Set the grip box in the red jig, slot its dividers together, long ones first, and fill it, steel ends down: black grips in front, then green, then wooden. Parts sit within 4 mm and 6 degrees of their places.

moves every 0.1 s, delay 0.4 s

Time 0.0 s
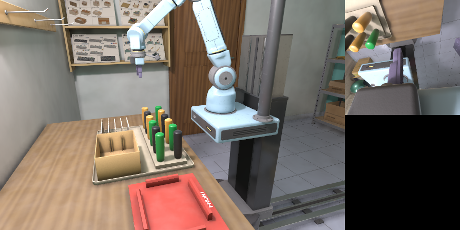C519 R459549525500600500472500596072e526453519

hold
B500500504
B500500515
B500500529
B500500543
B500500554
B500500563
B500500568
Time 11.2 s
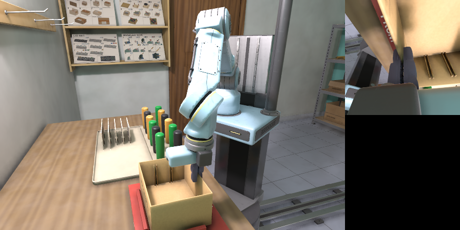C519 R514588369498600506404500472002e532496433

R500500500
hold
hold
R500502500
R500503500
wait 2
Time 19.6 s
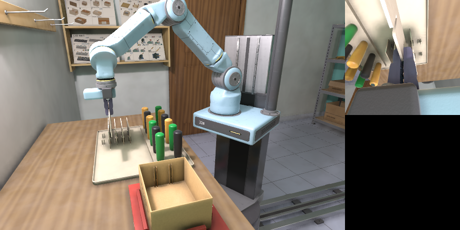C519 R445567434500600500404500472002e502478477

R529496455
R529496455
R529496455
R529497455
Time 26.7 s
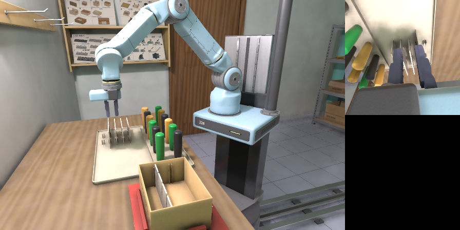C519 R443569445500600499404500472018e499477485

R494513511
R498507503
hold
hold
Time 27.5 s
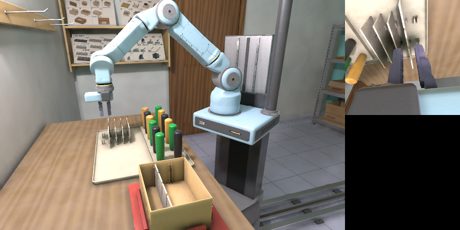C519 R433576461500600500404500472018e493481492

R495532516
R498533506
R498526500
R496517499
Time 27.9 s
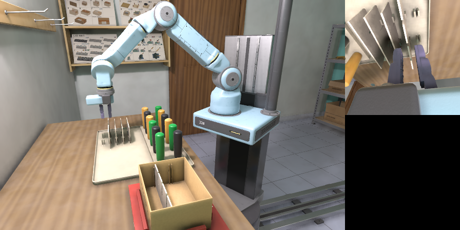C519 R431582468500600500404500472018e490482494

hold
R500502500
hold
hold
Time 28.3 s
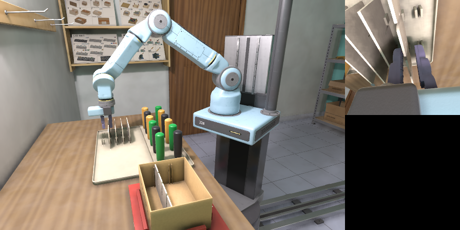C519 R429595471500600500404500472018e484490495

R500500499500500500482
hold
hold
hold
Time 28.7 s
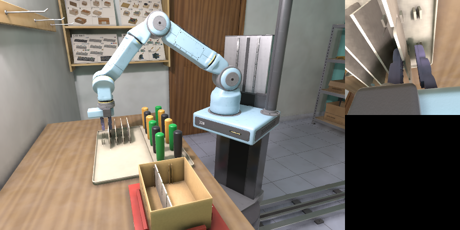C519 R429595471500600500404500472018e484490495

hold
hold
R500499500
R500492500
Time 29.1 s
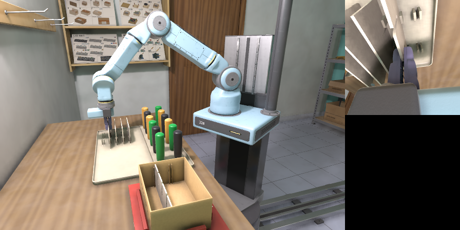C519 R429595470500600500404500472003e484491495

R500482500
R500467500
R502455497
R509454486
R517462474
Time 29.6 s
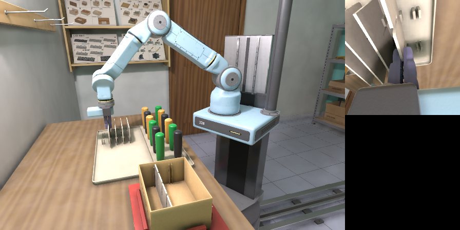C519 R429593470500600500404500472002e484490495

R524473464
R528483459
R531490455
R531494455
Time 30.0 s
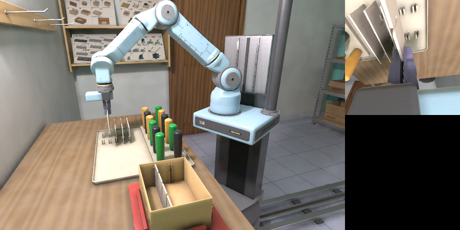C519 R433573464500600500404500472002e494478494

R530495456
R530495456
R531496455
R531496455
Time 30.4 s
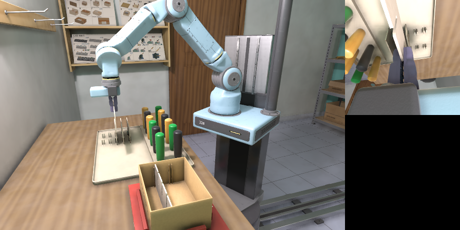C519 R445568448500600500404500472002e500475488

R531496455
R531496455
R531497455
R531497456
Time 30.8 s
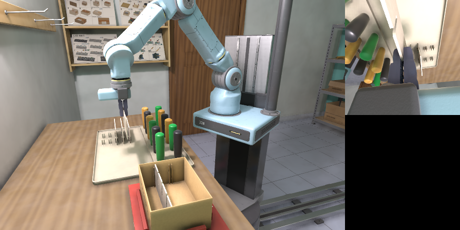C519 R458566429500600500404500472002e507473478

R531496456
R531496455
R531497456
R531498456
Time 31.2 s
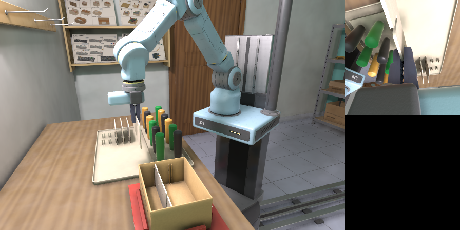C519 R472564410500600500404500472002e513474468

R531499455
R531502455
R530507458
R527512461
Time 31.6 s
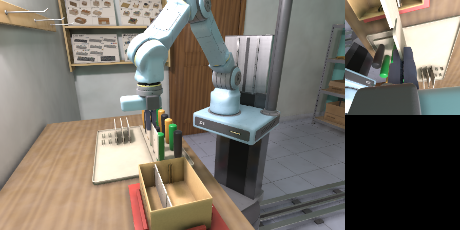C519 R488562388500600500404500472002e521479454

R518516474
R508516489
R501509498
hold
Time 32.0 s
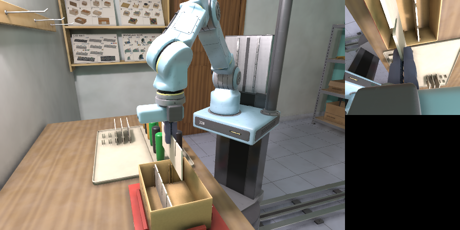C519 R500564372500600500404500472002e525486445

R500500500
hold
hold
R500503500
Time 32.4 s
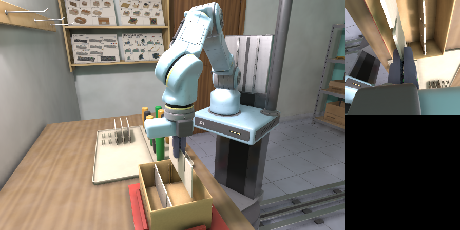C519 R503569367500600500404500472002e527491439

R500506499
R500509499
R501511500
R501512500
R500511500
hold
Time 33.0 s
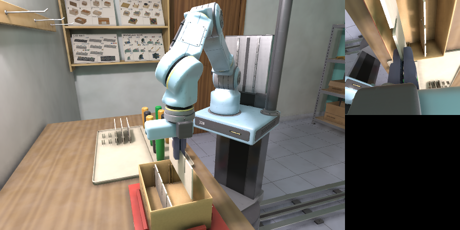C519 R503571366500600500404500472002e527492438

hold
hold
R500500500
R500502500
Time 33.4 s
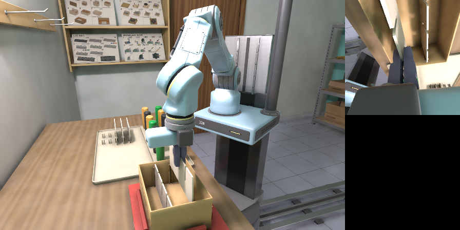C519 R503575366500600500404500472002e526494437

R500507500
R500514500
R500520500
R500524500
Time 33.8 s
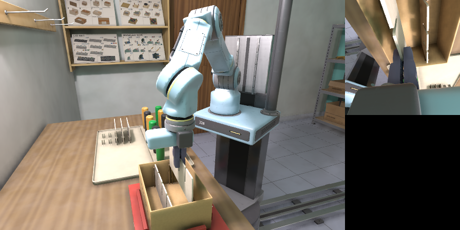C519 R503576366500600500404500472002e526494437

R500524500
R500521501
R500515501499500500500
R500510500
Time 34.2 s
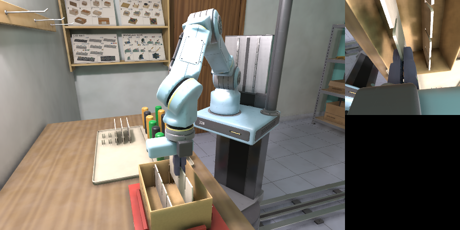C519 R503583366500600500404500472002e525496436

R500505500
hold
hold
R500501500500500500512
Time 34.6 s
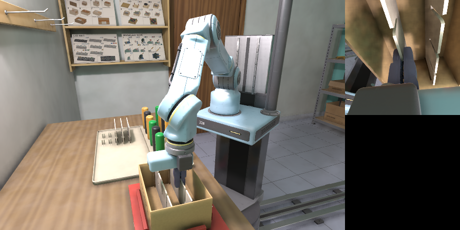C519 R503591366500600499404500472002e524501434

hold
hold
hold
hold
hold
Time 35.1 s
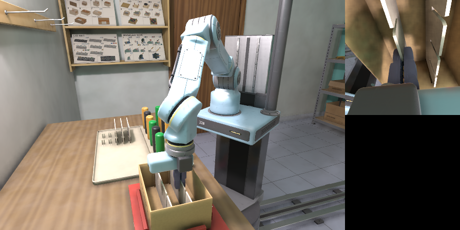C519 R503591366500600500404500472007e524501434

R501496500
R502488500
R502476501
R501465501
R495464508
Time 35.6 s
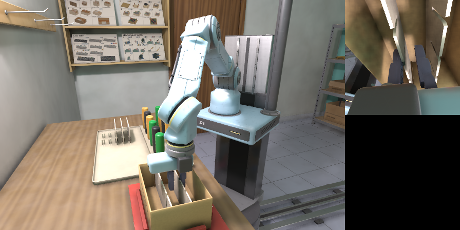C519 R503591366500600499404500472018e524501434

R486470520
R479479531
R475486538
R474492540
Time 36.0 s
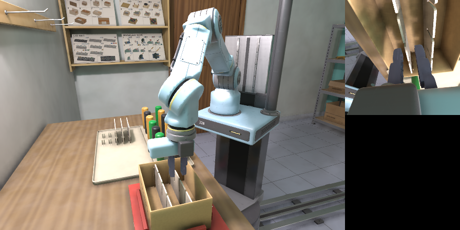C519 R503578368500600499404500472018e526493438

R472494542
R472496543
R471497545
R470498546
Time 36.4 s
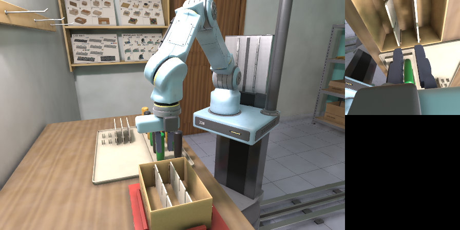C519 R493571384500600499404500472018e521483450

R470498546
R470498546
R470498546
R470498545
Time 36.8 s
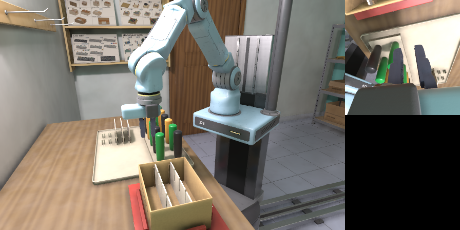C519 R481570400500600499404500472018e517478459

R470498546
R471499546
R470499547
R470500545
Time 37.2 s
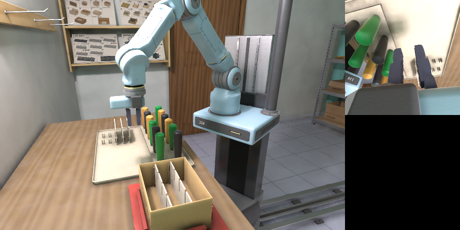C519 R466569423500600499404500472018e510473474

R471502545
R471506545
R472510544
R478513535
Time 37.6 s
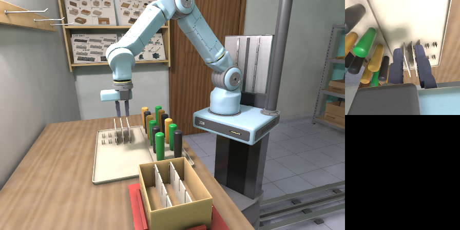C519 R455569441500600499404500472018e506472482

R487515520
R494511508
R498505503
R500501501
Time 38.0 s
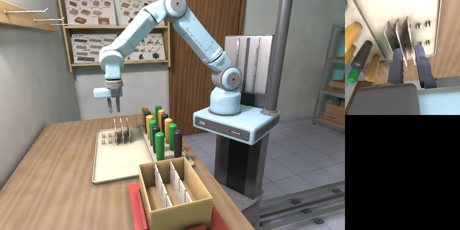C519 R441573461500600499404500472018e498475494

hold
hold
R499504506
R497510514
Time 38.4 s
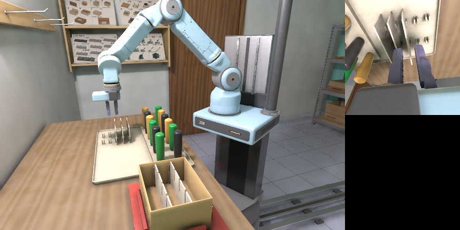C519 R439576463500600500404500472018e496477494

R494519521
R493526523
R495532516
R498533507
R498527501
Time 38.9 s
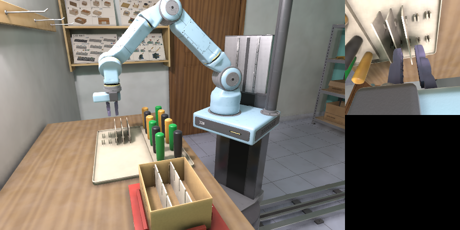C519 R438579467500600500404500472018e494478497

R497517499
R497508499
hold
hold
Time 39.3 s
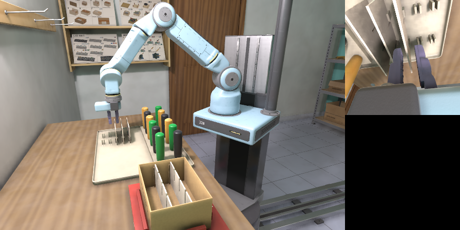C519 R436592473500600500404500472018e487485497

hold
R500500500501500500482
hold
R500500500500500500500
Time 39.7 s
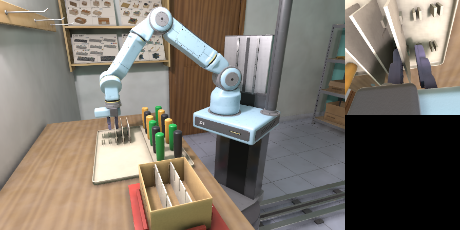C519 R435595472500600500404500472018e486487497

hold
R500498500
R500492500
R500482500
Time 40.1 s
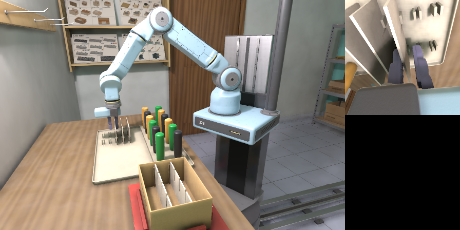C519 R435595472500600500404500472005e486487497

R500467499
R502456496500501500500
R507455486500506500500
R513460473500510499500
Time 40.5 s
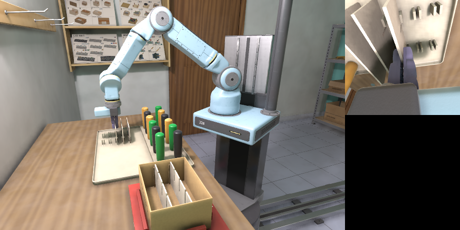C519 R435594472500600500404500472002e487486497

R519469462500513499500
R523478457500516500500
R524485454500517500500
R525489453500517500500
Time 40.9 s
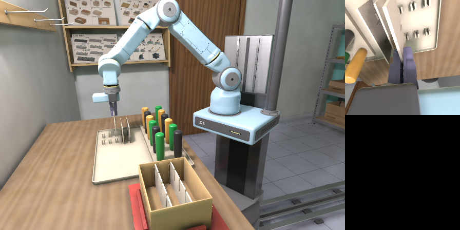C519 R438575468500600500403499478002e497475496

R525492453500518500500
R525494453500518500500
R525495452500517500500
R525495452500517500500
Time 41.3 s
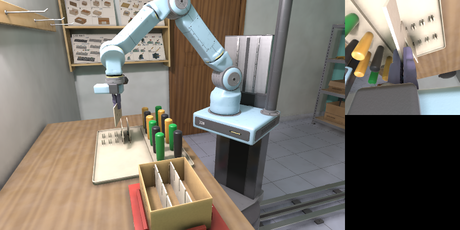C519 R448566449500600500400500501002e506471485

R525495452500518500500
R525496452500518500500
R525496452500518500500
R526495452500518500500
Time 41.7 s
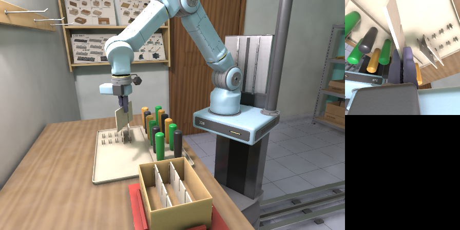C519 R458563431500600500403500525002e511471476

R525496454500517500500
R526496452500518500500
R526496452500518500500
R525496452499517500500
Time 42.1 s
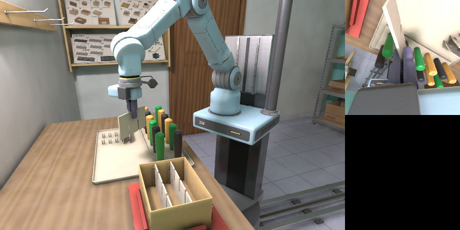C519 R470561410500600500414500551002e518474464

R525497452499518500500
R525500452500518500500
R526503452500518500500
R525507454499517500500
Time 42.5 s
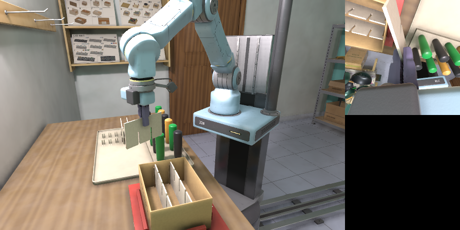C519 R482559387500600500433500574002e526481448

R523516458499515500500
R519523464500513500500
R512524477500508500500
R505520491499503500500
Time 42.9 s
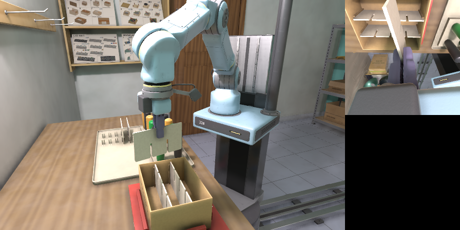C519 R492558369500600500453500588002e531490438

R500510500499501500500
hold
R500500500
hold
